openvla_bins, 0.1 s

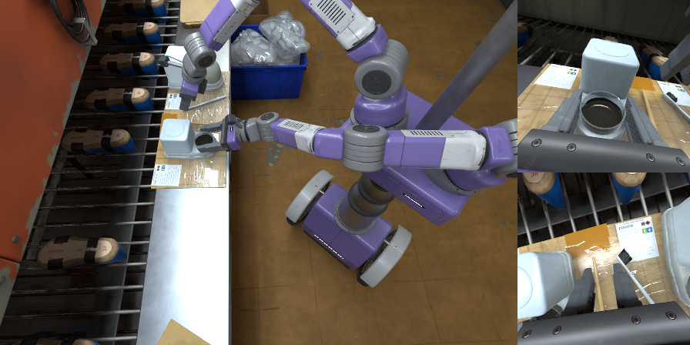R -243 -232 976, -38 42 82, 4 -88 47, 30. L -177 -107 950, -95 13 28, 2 -88 48, 63. Camera 838, 1 -47 -88

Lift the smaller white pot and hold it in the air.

128 128 128 128 128 128 81 128 126 122 128 128 128 145
